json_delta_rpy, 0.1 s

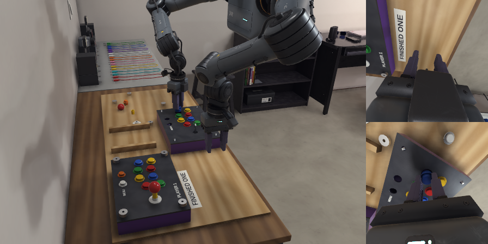R 290 -149 99, 0 0 -100, -76 -65 0, 24. L 268 298 142, 0 0 -100, -100 0 0, 40. Base. Camera 597 1168 720, -22 -86 -46, -97 25 0

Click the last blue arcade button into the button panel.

{"right": {"position": {"x": 0.0, "y": -0.5, "z": -4.6}, "grip": 0.18}}
